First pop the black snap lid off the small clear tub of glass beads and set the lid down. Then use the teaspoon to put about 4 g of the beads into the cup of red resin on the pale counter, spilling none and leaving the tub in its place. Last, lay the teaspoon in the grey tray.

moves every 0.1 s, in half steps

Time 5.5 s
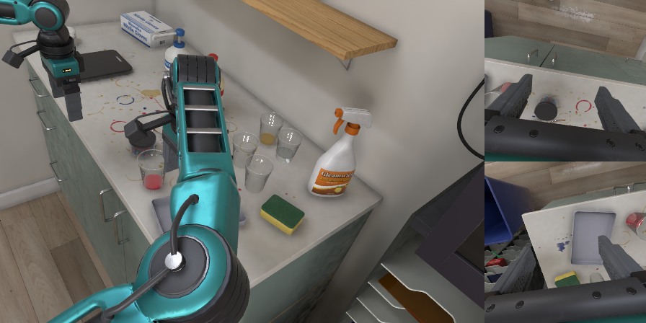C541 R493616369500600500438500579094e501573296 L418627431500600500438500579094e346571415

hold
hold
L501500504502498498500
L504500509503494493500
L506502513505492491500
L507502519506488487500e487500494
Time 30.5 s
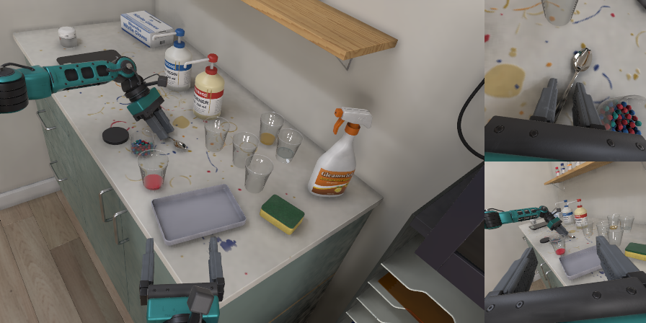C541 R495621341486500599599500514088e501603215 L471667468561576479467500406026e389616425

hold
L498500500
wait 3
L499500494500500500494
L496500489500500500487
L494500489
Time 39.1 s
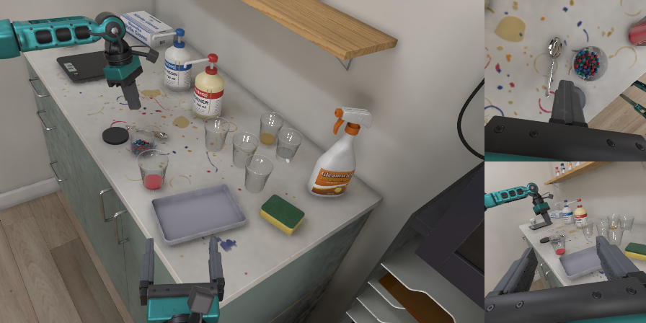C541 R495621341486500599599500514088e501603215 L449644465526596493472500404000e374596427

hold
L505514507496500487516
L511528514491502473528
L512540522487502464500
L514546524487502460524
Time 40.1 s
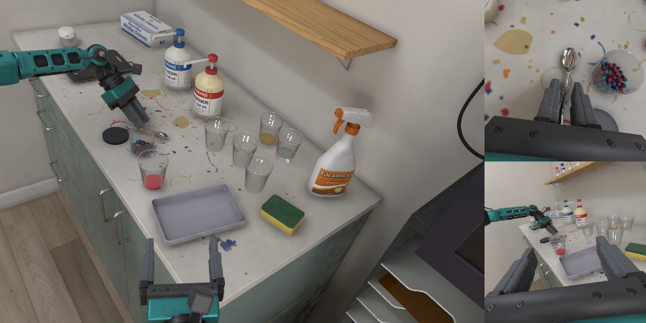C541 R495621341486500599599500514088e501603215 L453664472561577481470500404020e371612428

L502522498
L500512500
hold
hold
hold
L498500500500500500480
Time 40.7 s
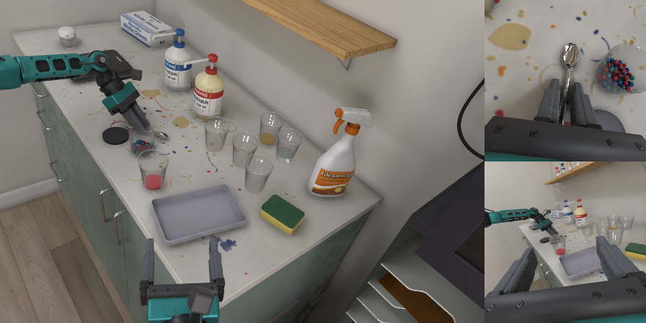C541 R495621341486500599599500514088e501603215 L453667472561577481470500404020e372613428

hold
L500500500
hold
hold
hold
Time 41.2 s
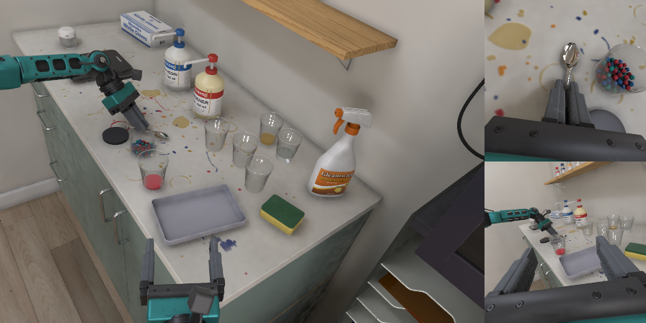C541 R495621341486500599599500514088e501603215 L453667472561577481470500404007e372613428

hold
hold
L500488500
L498468498500500502500
L495450495503500508500
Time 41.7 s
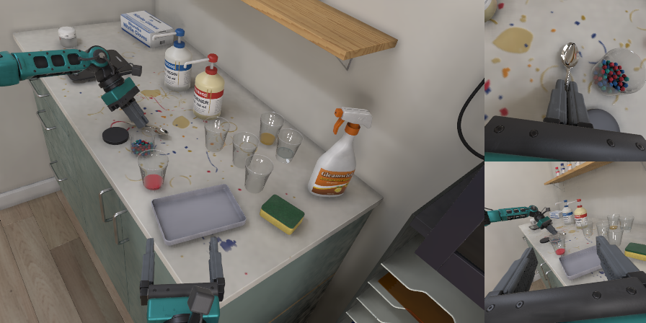C541 R495621341486500599599500514088e501603215 L452662472560578481471500404006e371612428

L490440490505498517500
L485436482510498531500
L479436475512498543500
L476440470515496552500
L478446465516496558500e539438493
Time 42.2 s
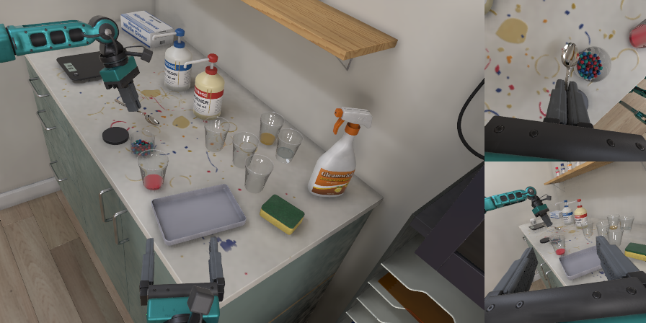C541 R495621341486499599599500514088e501603215 L447645466528596492473500404006e371599428

L482454465517494562500
L488460466517494564500
L492470465515496562500
L496478466515496560500
L501484469513496552500
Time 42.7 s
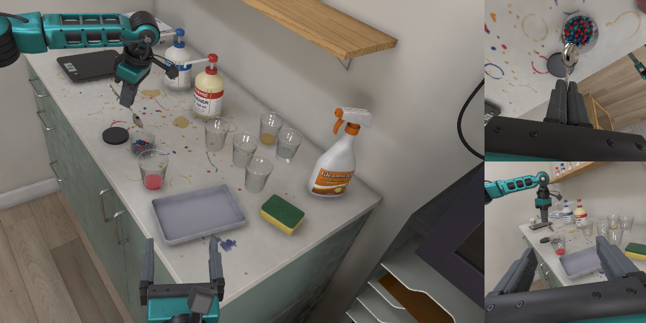C541 R495621341486500599599500514088e501603215 L445636456471595507478500402006e391587423

L504488475510498543500
L501494482505498530500
L501498492502498514500
hold
hold
hold
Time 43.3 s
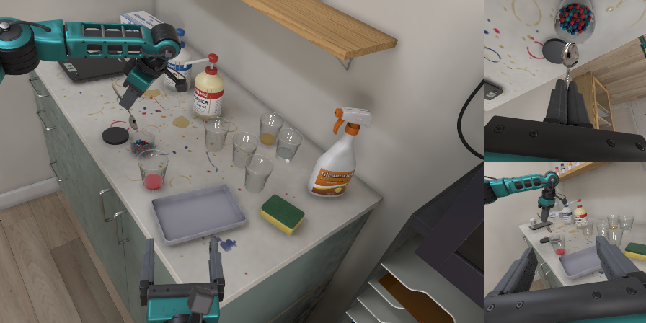C541 R495621341486500599599500514088e501603215 L445635453454588510480500402006e403586419

L504520499500502502500
L508538499501502504500
L512546498
L512546498
L508538499500500498500
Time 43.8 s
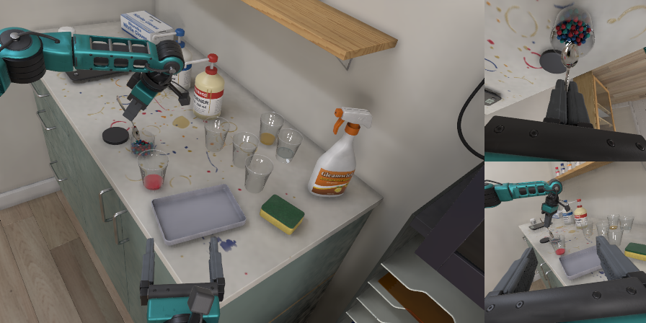C541 R495621341486500599599500514088e501603215 L447644453452587510479500402006e406591418

L504530499499500494500
L504526499498500490500
L502524500498500488500
L502520500497500482500
L502518500494500475500
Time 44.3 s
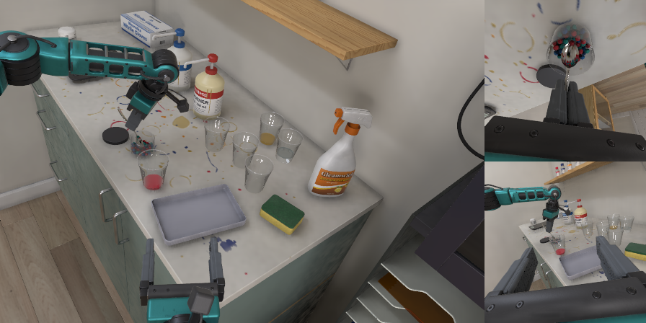C541 R495621341486500599599500514088e501603215 L448651453462592509479501402006e401593421

L502516500492500469500
L502516500492500465500
L500512500492500465500
L496510501492500467500
L492506501492500467500
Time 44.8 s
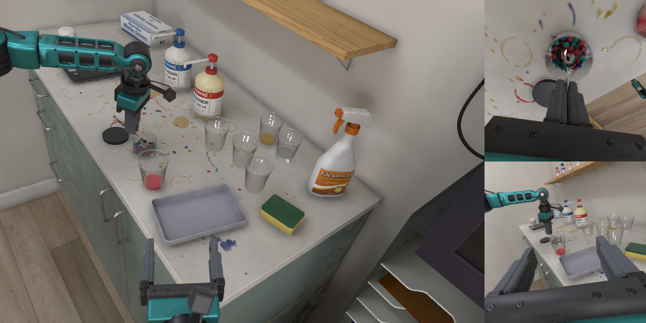C541 R495621341486500599599500514088e501603215 L448655453493600502479501402006e383595426

L491504504490500467500
L491504504490500465500e430508504
L490504502492500465500e431510502
L490502502492500467500
L490504502492500467500
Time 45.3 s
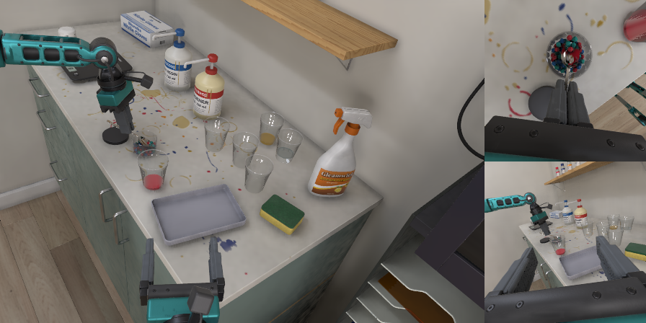C541 R495621341486499599599500514088e501603215 L446656453525597494479500402006e364599427

L488504502492500469500
L486500502493500471500
L489494504492500469500
L488492502492500469500
L490490502492500469500
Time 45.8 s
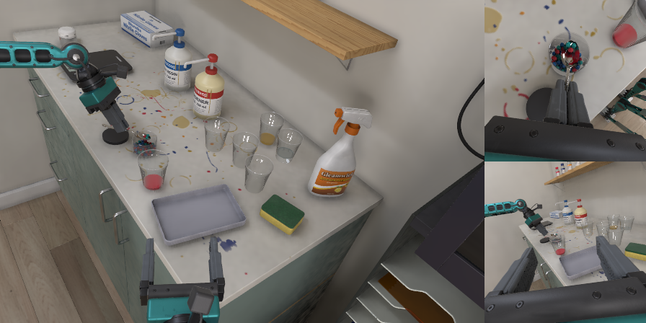C541 R495621341486500599599500514088e501603215 L442655454553584489479500402006e349604425

L494486501492500467500
L496488501494500468500
L498490500495500474500
L500494500496500487500
hold
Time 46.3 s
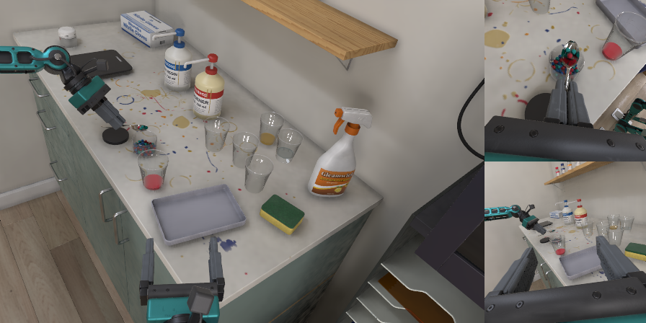C541 R495621341486500599599500514088e501603215 L441653454572568485479500402006e341606422

hold
L500500500
hold
hold
hold
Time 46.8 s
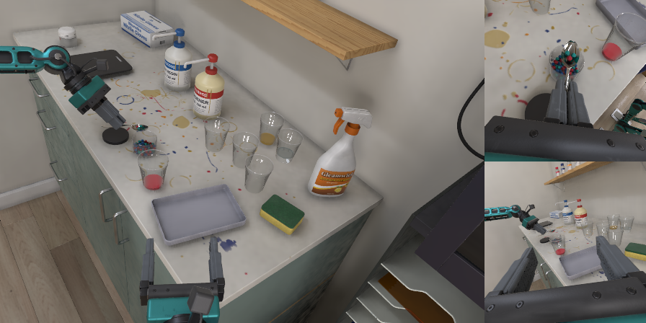C541 R495621341486500599599500514088e501603215 L441653454572568485479500402006e341606422

hold
hold
hold
hold
L497500494502492514500
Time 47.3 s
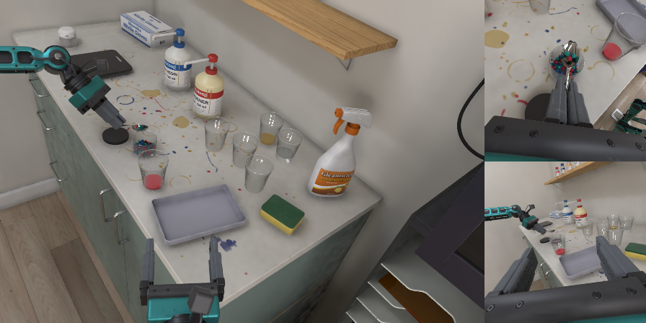C541 R495621341486500599599500514088e501603215 L441653454572568485479500402006e341606422

L496500491503482530500
L498500488505476538500
L500500486503472542500
L501498484499468541500
L503496483497464539500
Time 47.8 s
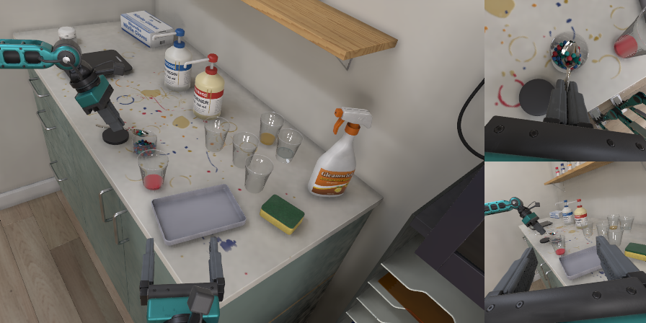C541 R495621341486500599599500514088e501603215 L441652451546589500503498400006e347603424

L507496483494462538500
L511494480492460536500
L513496481492460534500e571472510
L515496483492462534500
L518500489490468534500
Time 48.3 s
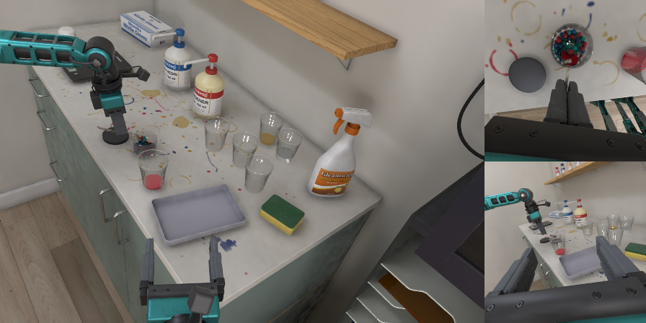C541 R495621341486500599599500514088e501603215 L444651446512599504540499408006e366596427

L519506495488478533500
L516512501487488529500
L513516506488496524500
L514514508491500518500
L514512508494502511500
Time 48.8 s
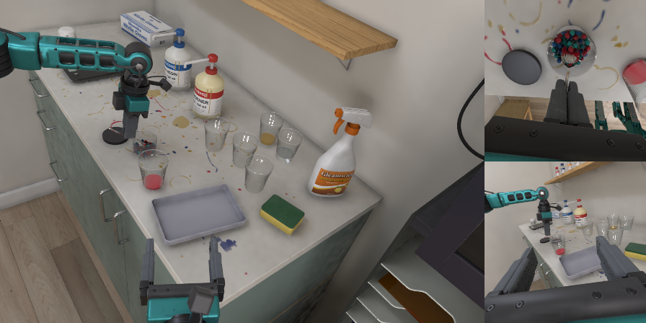C541 R495621341486500599599500514088e501603215 L449654446486599492550500413006e387596426

L512506508500502502500
L509504506505500493500
L500504502511500482500
L493504497516500473500
L491502495517500469500
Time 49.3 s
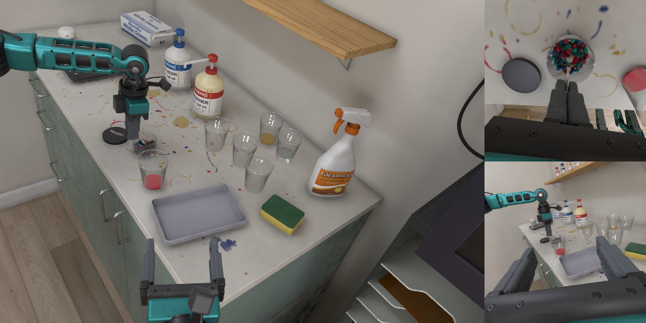C541 R495621341486500599599500514088e501603215 L450656447496600499549501413006e381596427

L491502495515500469500
L493504495515500469500
L491504495517500469500
L489504494515500471500
L488500492516500473500
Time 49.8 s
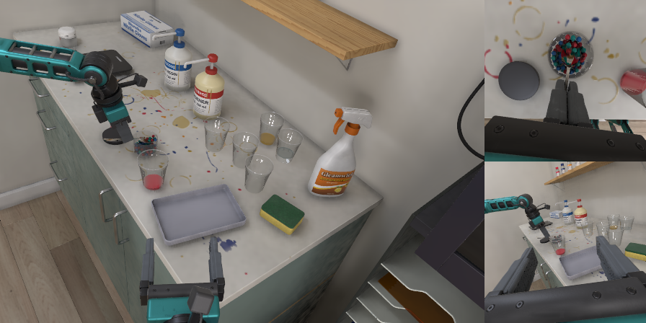C541 R495621341486500599599500514088e501603215 L447656446525596515550501413006e360599427

L489496494516500473500
L489492496513500471500
L493490495515500471500
L495488497517500471500
L498486498516500473500
